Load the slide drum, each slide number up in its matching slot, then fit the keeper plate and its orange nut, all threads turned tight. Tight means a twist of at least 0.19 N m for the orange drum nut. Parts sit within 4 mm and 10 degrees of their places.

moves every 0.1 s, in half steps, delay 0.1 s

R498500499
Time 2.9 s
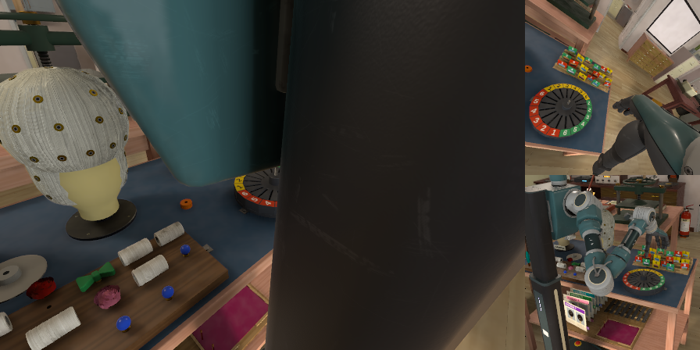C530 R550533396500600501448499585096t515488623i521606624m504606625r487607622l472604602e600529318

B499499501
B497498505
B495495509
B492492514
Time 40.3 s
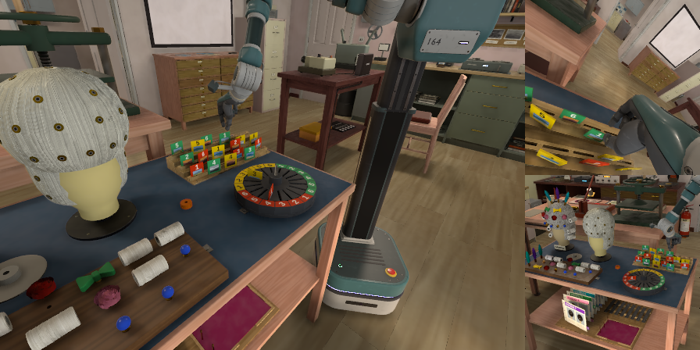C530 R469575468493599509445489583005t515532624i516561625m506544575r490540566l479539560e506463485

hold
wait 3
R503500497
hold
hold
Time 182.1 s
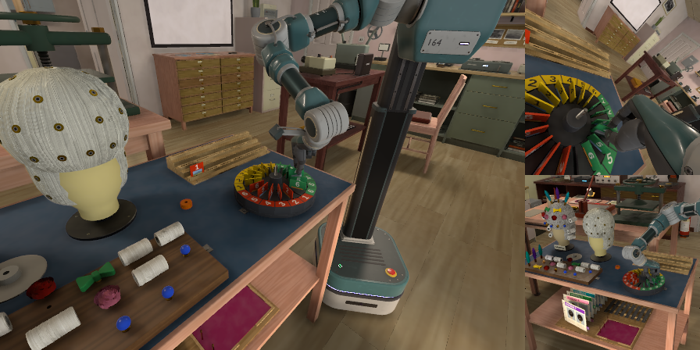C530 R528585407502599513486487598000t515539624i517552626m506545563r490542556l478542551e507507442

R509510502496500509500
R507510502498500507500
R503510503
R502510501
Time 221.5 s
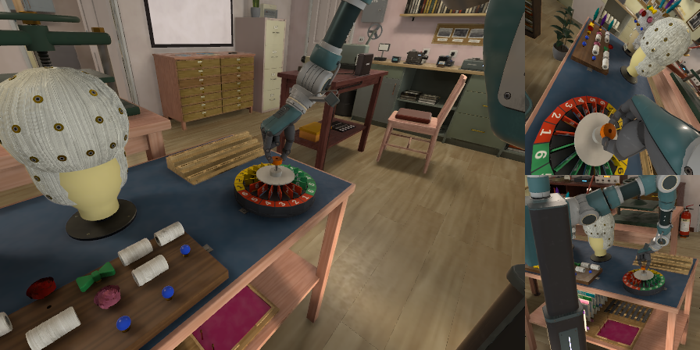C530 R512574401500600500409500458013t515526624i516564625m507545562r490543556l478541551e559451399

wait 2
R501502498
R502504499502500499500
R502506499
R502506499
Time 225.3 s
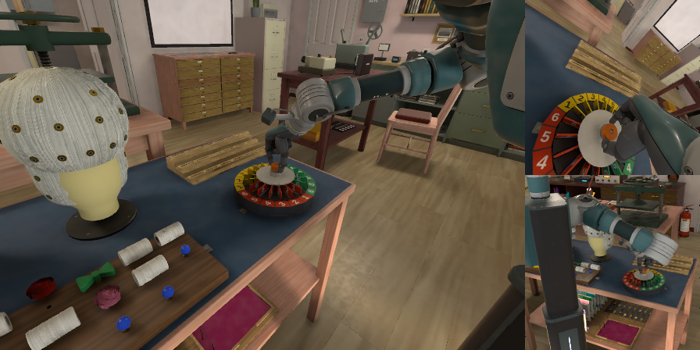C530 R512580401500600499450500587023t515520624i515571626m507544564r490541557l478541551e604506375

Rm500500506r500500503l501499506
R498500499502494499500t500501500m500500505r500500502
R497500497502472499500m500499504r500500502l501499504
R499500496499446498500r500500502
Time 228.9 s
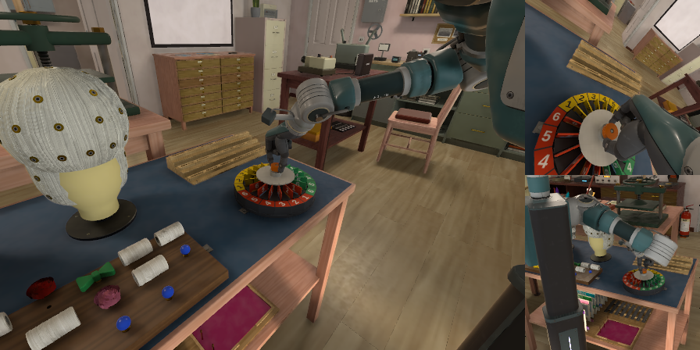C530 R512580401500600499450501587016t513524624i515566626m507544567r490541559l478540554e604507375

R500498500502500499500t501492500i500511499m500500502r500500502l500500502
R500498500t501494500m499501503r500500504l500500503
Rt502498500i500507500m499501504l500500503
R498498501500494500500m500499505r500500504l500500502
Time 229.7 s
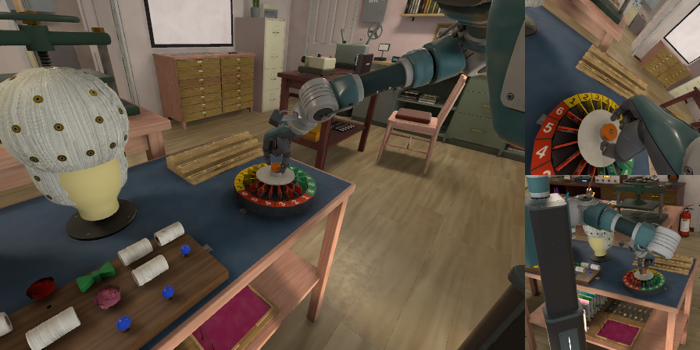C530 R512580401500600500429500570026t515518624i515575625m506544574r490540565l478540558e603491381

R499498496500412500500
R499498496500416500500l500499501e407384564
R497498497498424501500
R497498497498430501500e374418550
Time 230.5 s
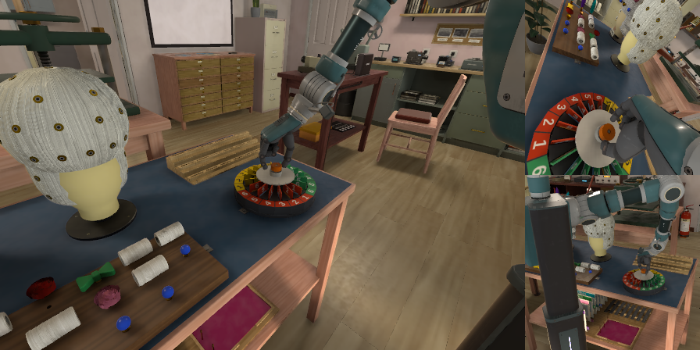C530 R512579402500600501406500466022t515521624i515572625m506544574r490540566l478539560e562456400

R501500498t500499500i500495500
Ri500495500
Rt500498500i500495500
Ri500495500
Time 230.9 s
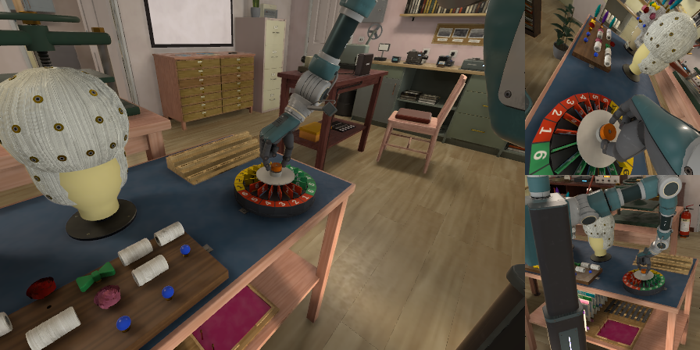C530 R512579401500600500409500458019t515520624i515566626m506544574r490540566l478539560e561456401

Ri500495500
hold
Rt500506499i500495498
Rt501514498i502488496m500500498r500500497l501501498
R502500499502508499500t501521496i503481493m500500497
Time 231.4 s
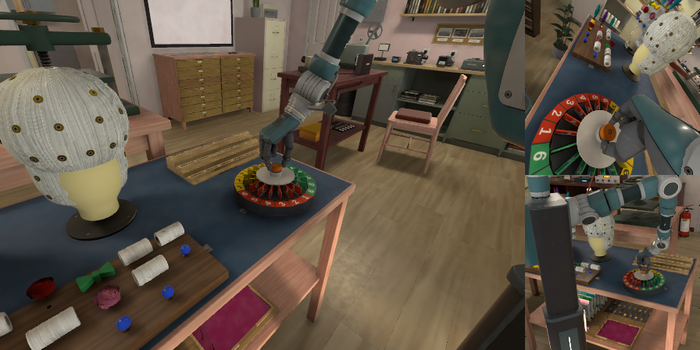C530 R512579401500600500409500458016t515522624i515562625m506544574r490540566l478539559e561456401

R500498500502532501500t501514497i502485495r500500497l501501497
R500498500501550502500t500507499i501490497m500500497r500500497
R500498500500554500500m500500497r500500497l500500498
R500498500500550500500m500500497r500500497l500500498
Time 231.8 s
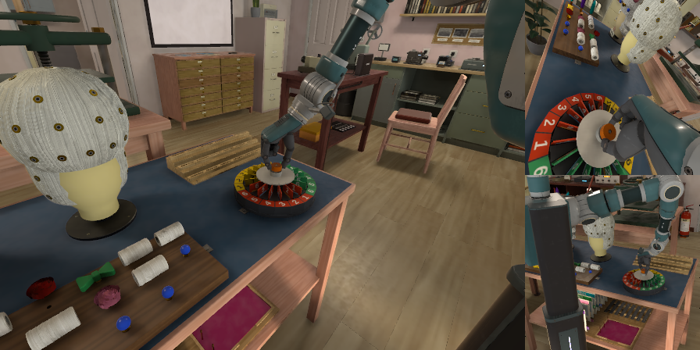C530 R512579401500600500401500487015t515523624i515562625m506544570r490540562l479540556e572459398

R502498499500548500500m500500497r500500497l500500498
R501498498500550500500t500508498m500500497l500501498
R501500496500556500500t501511498i502488496m500500497r500501497l500501498
R501500496500560500500t501513497i502486495m500500497l500501498e587610438
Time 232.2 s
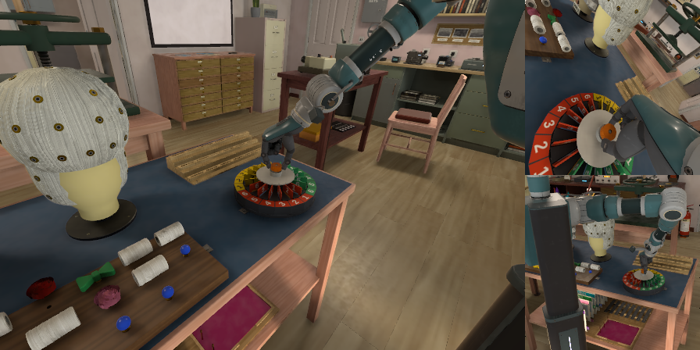C530 R512580401500600500403500525015t515523624i515563625m506544566r490541559l479541553e597478388

R499500496500570500500t502515497i503483494m500500497l500501498e555606442
R498500499502582499500t503515496i504479492m500501498r499501499l500501498e534606448
R498498499502584499500t502507498i502490497m500500499l500500499e508588469
R498498499502574499500t501500500i499500500m500500502r500500501l500499501
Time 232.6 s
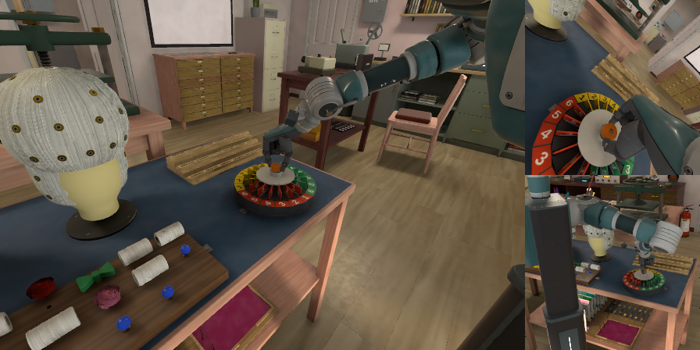C530 R512580401500600499431501573014t514525624i516564625m506545563r490542557l478542551e606499377

R498498499502552499500t500499500i499501500e489564482
R498498499500526500500t500498500i499502500
Rt500498500i500501500
Rt500497500i500502500
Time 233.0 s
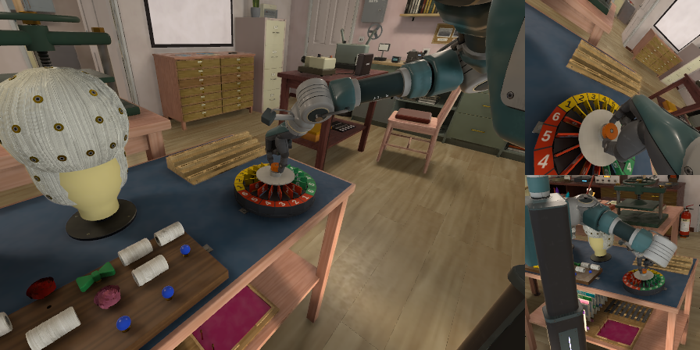C530 R512580401500600499451501587018t513523624i515567626m507544565r490541558l478541552e604507374

Rt501494501i500509500m500499503r500500502l501499502
Rt501496501i500508500m500498504r500499504l501499504
Rt501498501m500500503l500499503
R498498501t501500500m500500506
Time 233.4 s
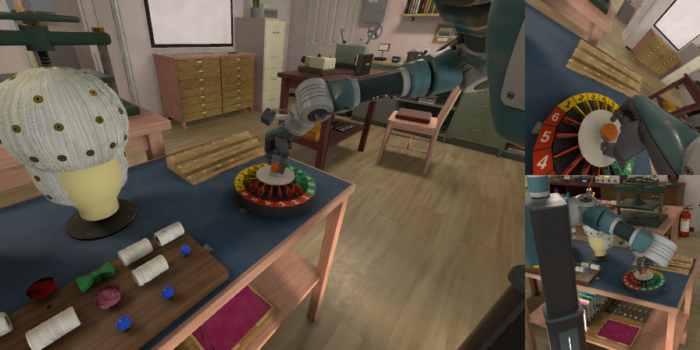C530 R512580401500600499451501587026t514518625i515575626m506543569r490540561l479540556e604507375

R499498502502500499500r500500502l500500502
hold
Rr500500502
Rr500500502l500500502
R497500497500496500500m500500501
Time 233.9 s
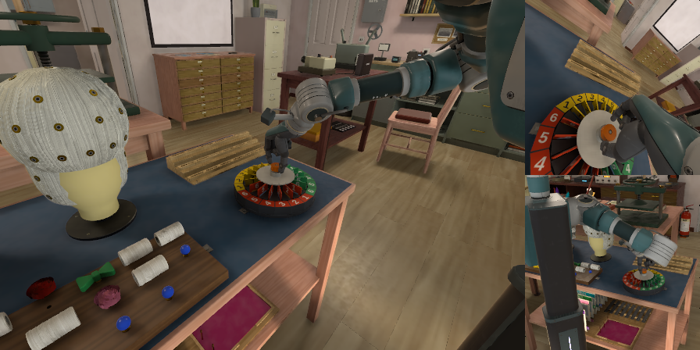C530 R512580402500600500450500587026t515519624i515575626m507543574r490540564l478540558e604507375

R497500497500474500500r500500502e496440532
R499500498500448500500e490394550
R499500496500428500500l501499501
R498498494500416500500
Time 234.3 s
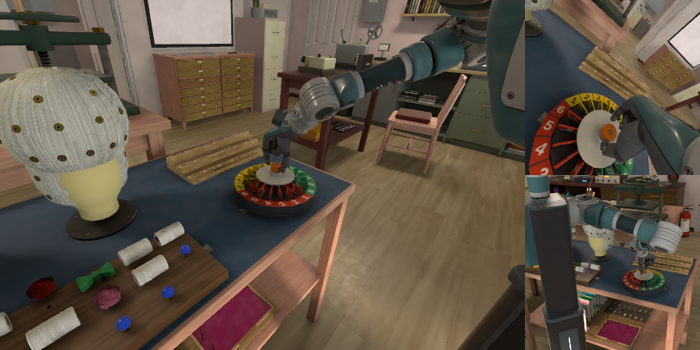C530 R512580402500600500425500566026t515519624i515575626m507543574r490540566l478539559e602490383

R498498494500410500500
R497498497500412500500e414394558
R496498499500418500500
R496496499501422502500
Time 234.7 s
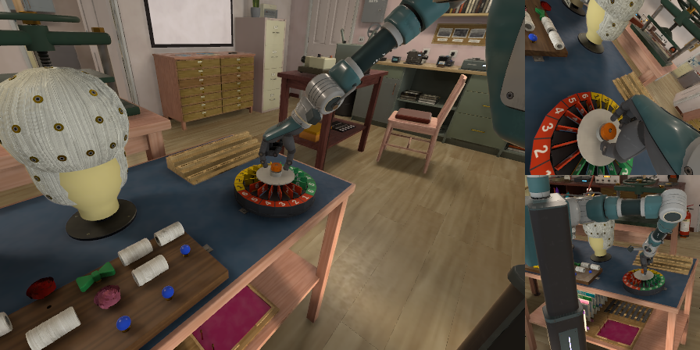C530 R512579402501600501400500508026t515518624i515575626m507543574r490540566l479539560e585466394

R500500494498426501500t500505500i500493500e370440540
R502502493498430501500e383464529
R502502493498448501500t500505500i500493500e411480517
Rt500499500i500493500
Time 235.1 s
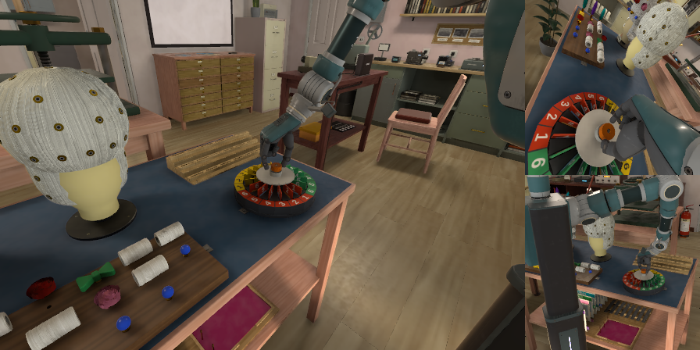C530 R512579402500600501408500460019t515522624i515569626m507543574r490540566l479539560e562457400

R501498498500496500500t500499500i500493500
Ri501493500
Ri501493500
Rt500506499i501493498l500500499
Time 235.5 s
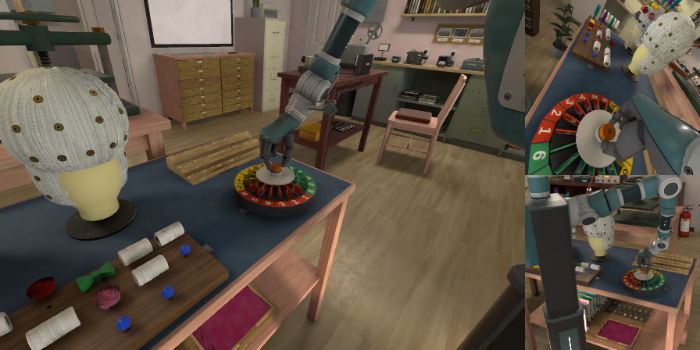C530 R511579401500600500409500458018t515520625i515563627m507543574r490540566l479539560e561456400

Rt501512498i502488496m500500497r500500497l500500498
R503502497t501513497i502487495l501500497
Rm500500497
Rt501513497i502486495m500500497r500500497l501501497
R503500497t502515497i503483494m500500497
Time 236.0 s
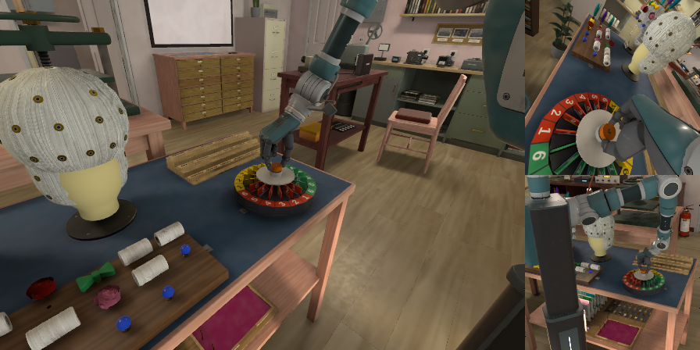C530 R512579402500600500409500458015t515523624i515562626m507543571r491540563l480539557e561456400

Rt502517496i503481493m500500497r500500497l500500497
R503500497500504500500t503520495i504478492m500500497r499500497l500500498
R501500498500526500500t503522494i504477490m500500497l500500498
R501498498500550500500m500500497r500501497l500501498
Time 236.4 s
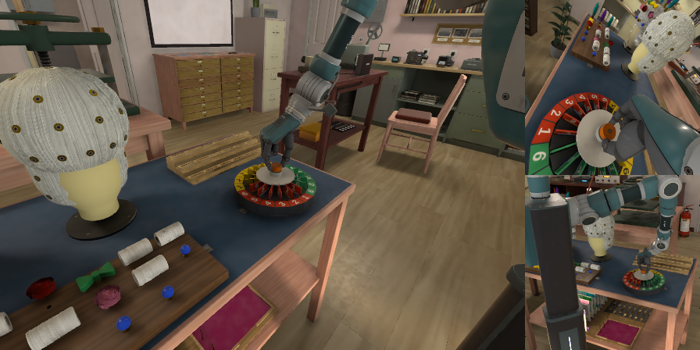C530 R512580402500600500406500465014t514523624i515562625m507544567r490540559l479539554e563457400

R501498498500558500500i504477491m500500497r500501498
R504498499500556500500
R503498497500554500500i504478491m500501498r500501499l500501499
R503500495500556500500e623592449
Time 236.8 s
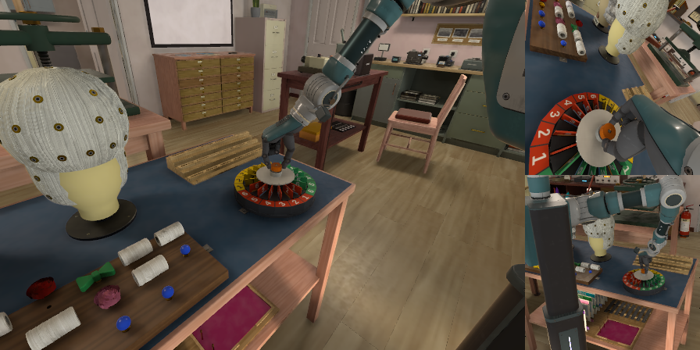C530 R512580402500600500400500506014t514524624i515562625m507544564r490541557l479540552e584466395

R501500496499560498500
R501500496499564498500m500501499r499501499l500501499e581610439
R501502496500574500500e562616436
R501502496500584500500t505518495i504479492e532610448
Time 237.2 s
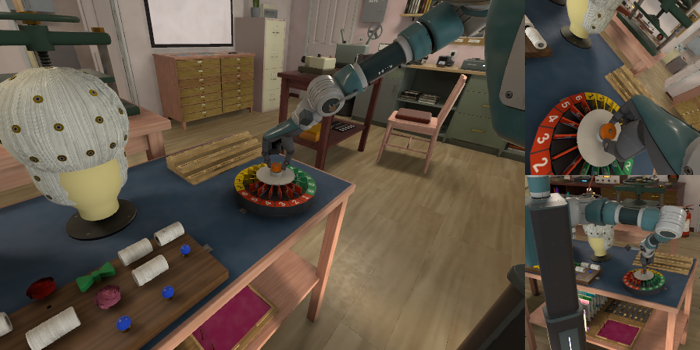C530 R512580402500600500418500557014t513524624i515563625m507545563r490542556l478542551e604489381

R499500496500582500500t502508498i501490497e503576479
R499500498500572500500t500499500i500499500m500499501r501499501l500499501e490570484
R498500499500550500500t500498500i499501500e493572475
Rt501498500i500502500
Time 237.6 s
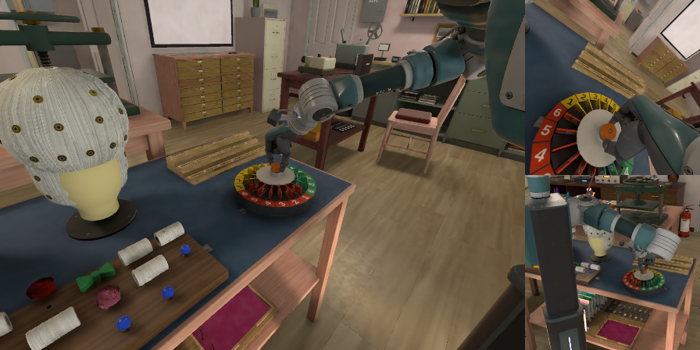C530 R512580402500600499449500586017t512522624i515564626m507545563r490541557l478541552e605505375

Rt501498500i500502500
Rt500496500i500503500
Rt501494500i500511499m500498503r500499502l501499503
Rt501496501i500509500m499499507r499499506
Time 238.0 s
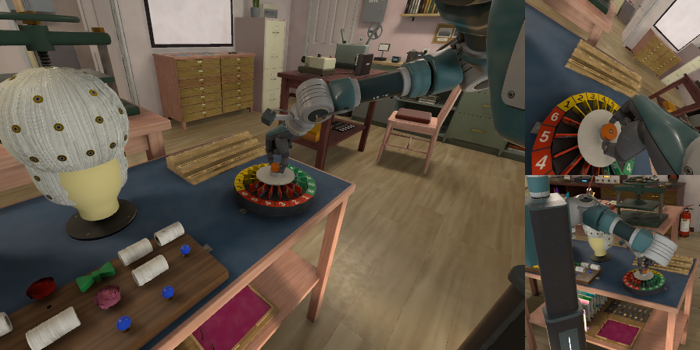C530 R512580402500600499451501587022t513519624i515569626m507544564r491541557l478541552e604507375

Rt502499501m499499507
R497498497t501501501i500501500m500500506l501498503
Rt501502500m500501504r500500502l501498503
Rm500501503r500500502
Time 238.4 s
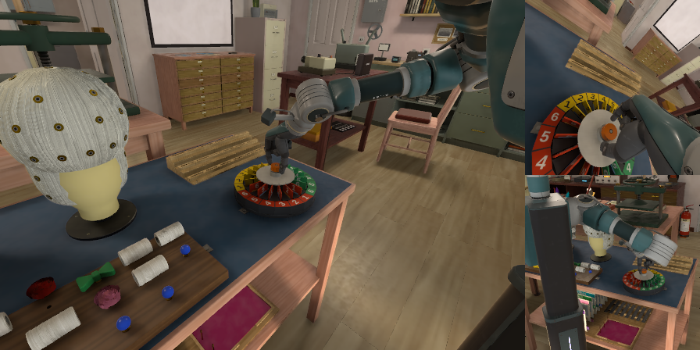C530 R512580401500600499451500587026t514518625i515575625m506543572r490540563l479538556e604507375

Rr500500502l500500502
Rr500500502
R498500499502496499500
R498500499502472499500l500501501e496440532
R499500496500446500500e492394550
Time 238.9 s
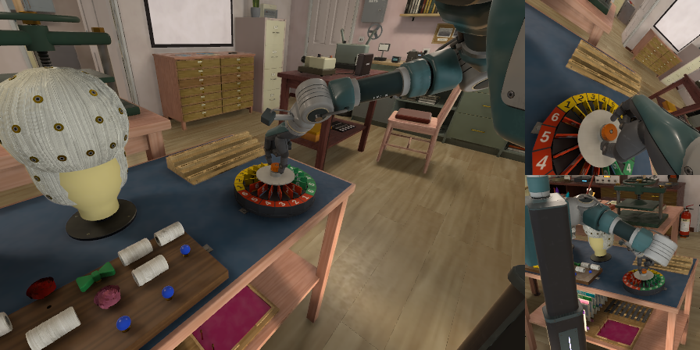C530 R512580401500600500448500585025t515519624i515575625m506544574r490540566l479538558e604502377

R498500494500426500500
R499498496500414500500e460384552
R499498496500410500500
R497498497500412500500e409390561
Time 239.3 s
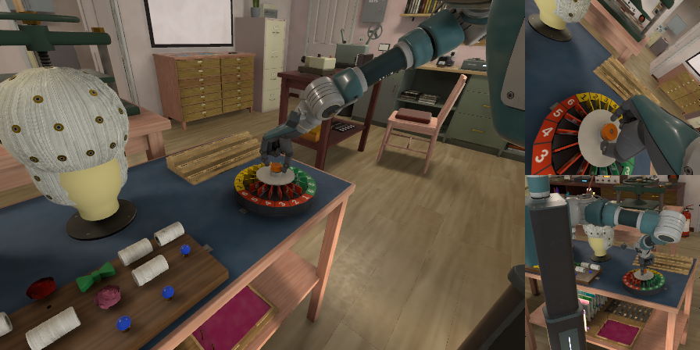C530 R512580401501600500410500544025t515519624i515575625m506544574r490540566l479539559e596477389

R497498497498422501500
R496498499499430502500e374420550
R499500496500432500500t500504500i500496500
R498500494500434500500t500505500i500495500e381460527
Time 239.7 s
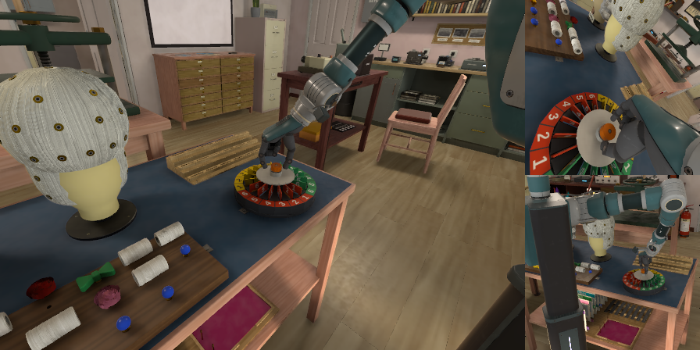C530 R512580402500600501401500488025t515519624i515575625m506544574r490540566l479539559e572459399

R502500493498446501500i500495500
R503502495498470501500t500499500i500495500
Rt500499500i500495500
Ri500495500
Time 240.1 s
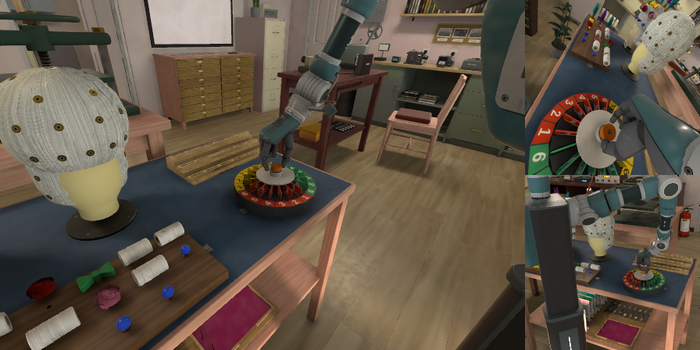C530 R511580401499600500410500457020t515521624i515569625m506544574r490540566l479539559e561457400

Ri500495500
Ri500495500
Ri500495500
R501498498i500494500
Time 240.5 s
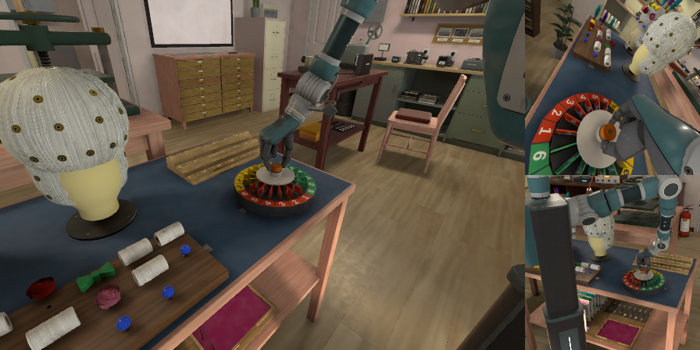C530 R512580401500600500409500458018t515521624i515563626m506544574r490540566l479539559e561457401

Rt500503500i500497499
Rt501512498i502489496m500500499r500501499l500500499
Rt501520495i503481492m500500497r500500497l501500497
Rt502523494i504478491
R502498499500502500500i504478491m500500497r500500497
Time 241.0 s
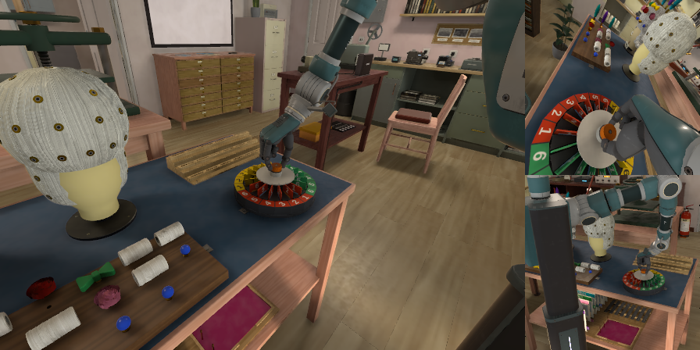C530 R512580401500600500409500458014t515524624i515561625m506544572r490540564l479539557e561457400

R500498500502522499500t502522494i504477491m500500497r500500497l501501498
R500498500502546499500m500500497l500500498
R500498500500556500500m500500497r500500497l500500498e565520489
R502498499500554500500t502523493m500500497r500500497l500500498
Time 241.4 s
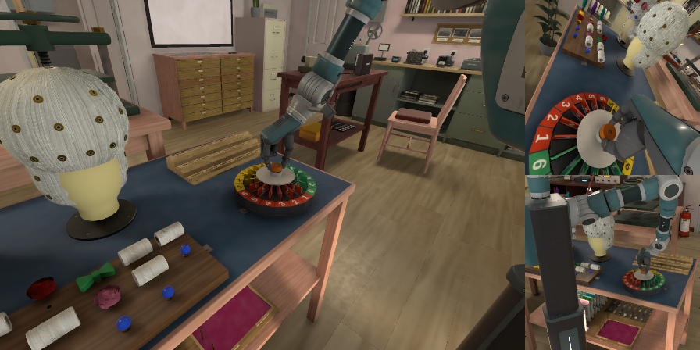C530 R512580401500600501402500479014t515524624i515561625m506544569r490540561l479540555e570459399

R502498499500550500500
R502498499500550500500m500500497r500501498l500501498
R501498498500554500500
R501498496500560500500e593610436
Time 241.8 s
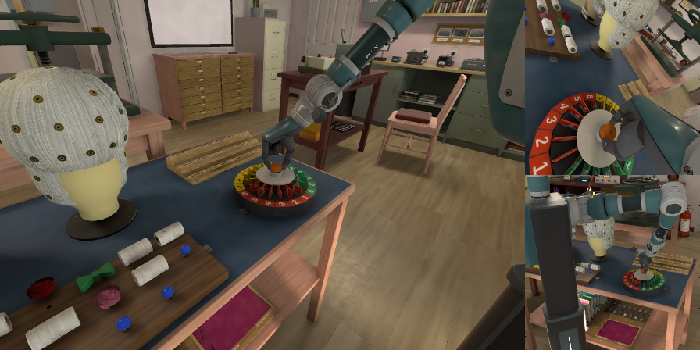C530 R512580401500600500401500517013t515524624i516561626m506544566r490540558l479540552e596476389

R501500496500566500500t502521494m500501497r500501498l500501499e559600443
R499500498501578498500e540604446
R499498498501584498500t503513497i502484495m500500499r500501499e513594463
R500498500502578499500t501503499i500496499m500499501r500500501l500499500e493574481
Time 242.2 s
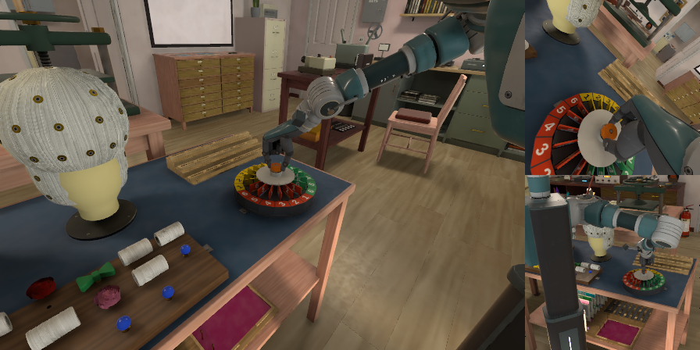C530 R512580401500600499423501564013t512526624i516562626m506545563r490541556l478541551e606498377

R500498500502562499500t501499500i500501500m500500502r500499501l500499501e489568482
R500498500502534499500t501498500i500501500m500500502r500499501
Rt501498500i500501500m500500501
Rt500497500i500501499
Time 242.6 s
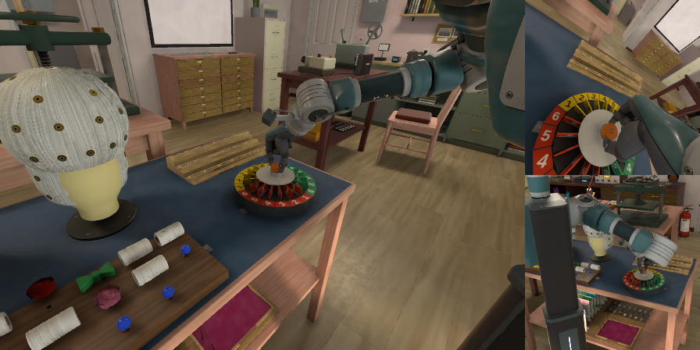C530 R512580401500600500451500587016t513524624i515565626m507545565r491541558l478540552e605507374

R498500501t500494500i500508499m500500502r500500502l501500502
Rt501493501i500512499m500498504l501498503
R498498499500500500500t502496501i500509500m500500503r499501505l501499505
Rt502500500m500500506r499500504
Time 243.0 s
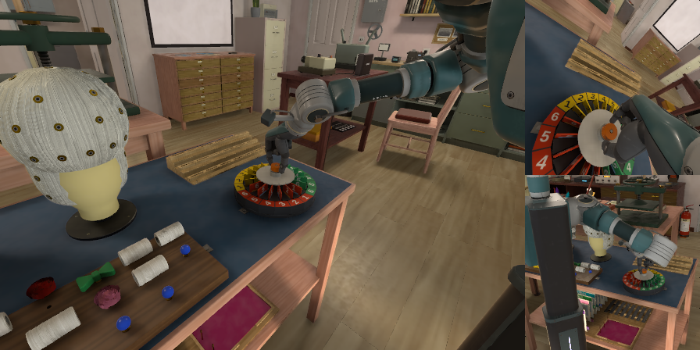C530 R512580401500600500451500587026t513518624i515574625m507543567r491540559l479539554e604507375

R499498498500496500500i500499500m500500506l500500503
R499498498500474500500i500499500r500500502l500500502e497442530
R499500498500450500500r500500502l500500502e490396550
R497500497500428500500r500500502
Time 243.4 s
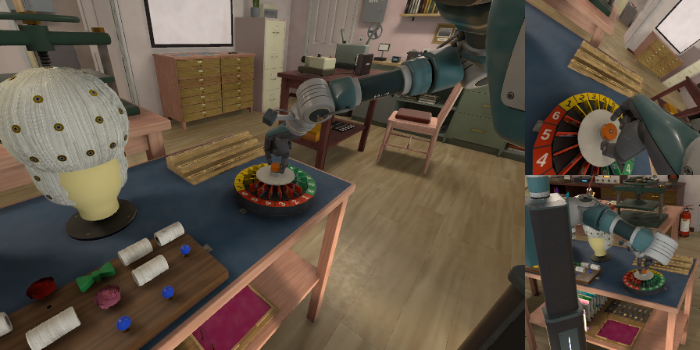C530 R512580401500600500440500580025t515519624i515575625m507543574r490541564l479539558e604496380

R497500497500414500500r500500502
R499498496500410500500
R499498496500412500500e419398554
R497498497500420500500t500500501
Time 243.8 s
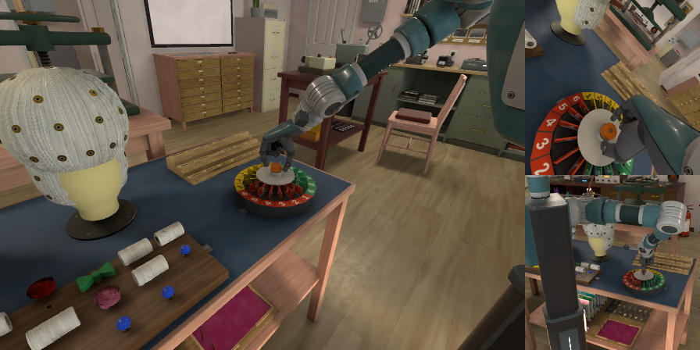C530 R513580401501600500405501530025t515519624i515575625m507543574r490541566l478539559e592472391

R496496499501428504500
R498500494498432501500t500503500i500496500e371440542
R500500494498434501500t500505500i500495500e380460532
R500502494500444500500t500506500i500495500
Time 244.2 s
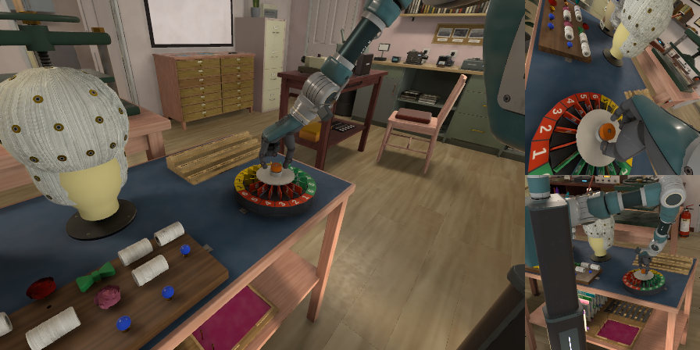C530 R512579402500600501403500477023t515520624i515573625m507543574r490541566l478539559e567457400

R503502495500468500500i500495500e447496510
Rt500499500i500495500
Ri500495500
Ri500495500
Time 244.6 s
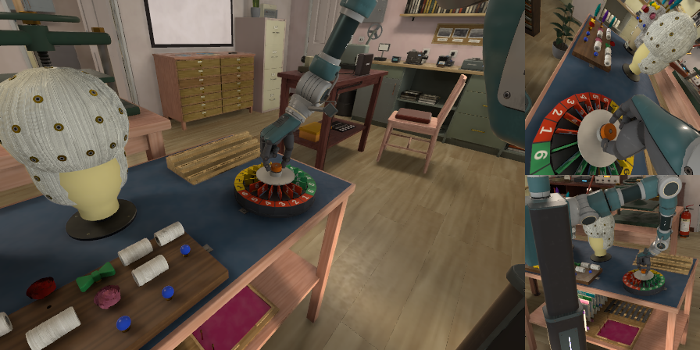C530 R512580401500600500409500458018t515522625i515567625m507543574r490541566l478539559e561456401

Ri500495500
Ri500495500
hold
Rt501506499i501495498
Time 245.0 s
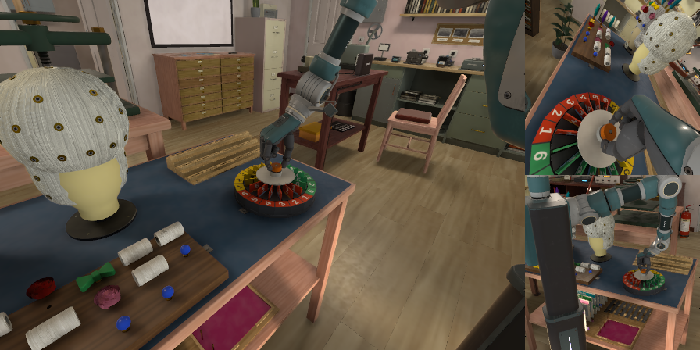C530 R512580401500600500409500458017t515521625i515563626m507543574r490541566l478539559e561456401

R500498500499504498500t501513497i502489496m500500497r500500497l501500498
R500498500500526500500t501512498
R500498500502550499500m500500497r500500497l501500497
R500498500502556499500t500511498m500500497r500500497l501500497
R500498500500552500500i501489497m500500497
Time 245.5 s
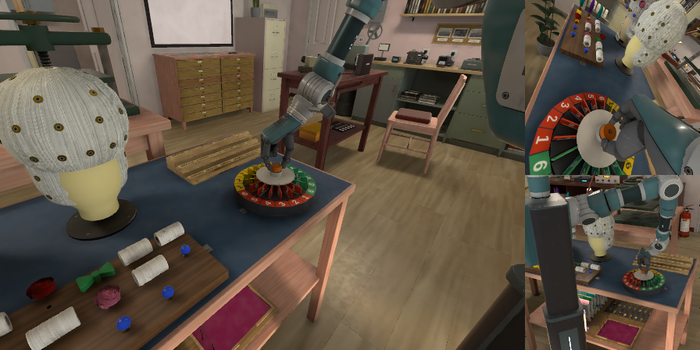C530 R512580401501600501402501481014t516524624i516562625m507543571r490541563l479539557e571459399

R500498500500550500500t500512498m500500497r500500497l500500498
R501498498500550500500i502488496m500500497r500500497l500500498e622588451
R501498498500556500500t500512497i502487496m500500497l500500498e615606441
R499500498500560500500t501513497i502485495m500500497r500501497l500501498e588606440
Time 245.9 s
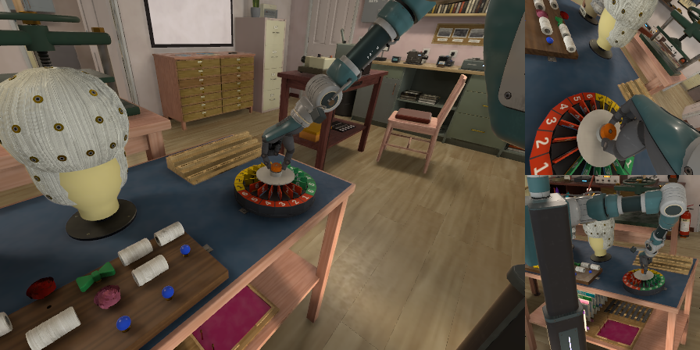C530 R512580401501600499402501519013t515525624i515563625m507544567r490540559l479539554e596476389

R498500499502568499500t503515496i503482494m500500497l500501498e564614438
R498500499502580499500t503517496i504480493e541612444
R498500499502584499500t502509498i502489497m500500499e510588468
R498498501502576499500t500501500i499499500m500500501r500499501l500499501
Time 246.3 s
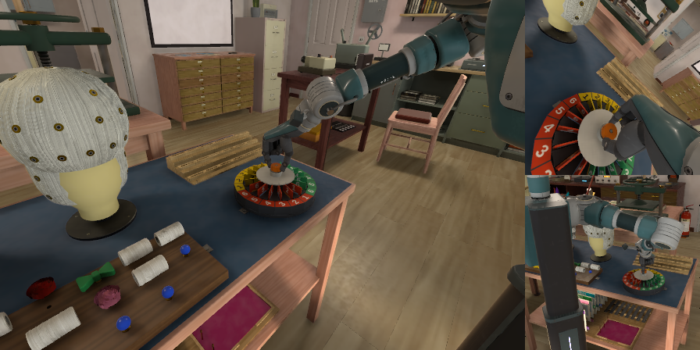C530 R512580401500600499425501567013t514526624i517563626m507544564r490541557l478540552e605498377

R498498501502556499500t501498500i499501500m500500502e491568480
R498498499500528500500t500498500i499501500
Rt501498500i500502500
R498500501t501497500i500502499
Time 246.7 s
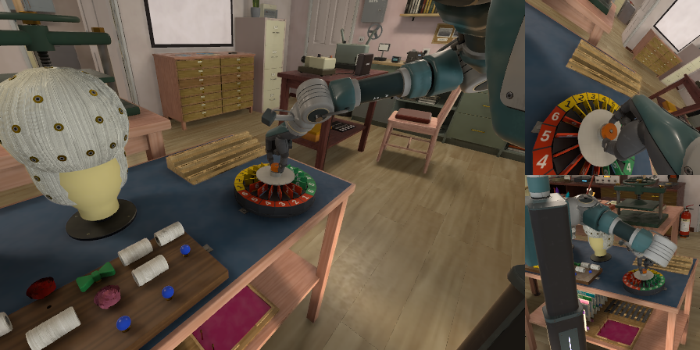C530 R512580401500600499451501587016t514523624i515566626m507544565r490540558l478539553e604507374

Rt501493500i500510499m500500502r500500502l501500502
Rm500501504r500500504l501500503
Rt501497500i500507500m499500506r500499504l501499503
R498498499t500501500m499500506r500500502l500500502
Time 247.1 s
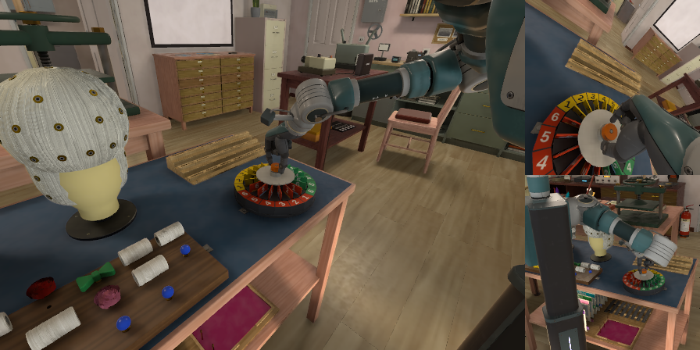C530 R512580401500600499451501587027t515517624i515575625m507544568r490540561l479539555e604507375

Rr500500502l500500502
Rt500501500m500500503r500500502l500500502
hold
Rr500500502l500500502
R498500499502498499500
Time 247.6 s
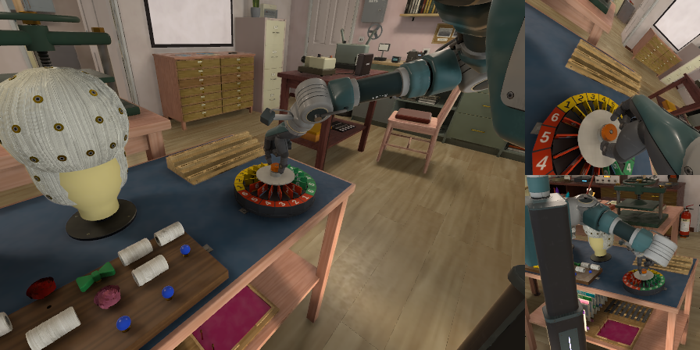C530 R512580401500600499451501587026t515519624i515576625m506544574r490540564l479539558e604507375

R498500499502476499500r500500502e496452526
R499500496500450500500e494400547
R499500496500430500500
R499498496500416500500r500501500
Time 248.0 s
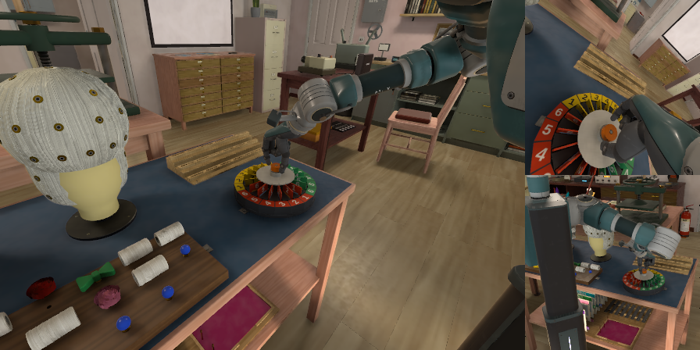C530 R512580401500600500431500573026t515519624i515576625m506544574r490540566l478539559e603491382

R499498496500410500500
R499498496500412500500e414388560
R497498497500416500500
R495498497499422502500e373416552
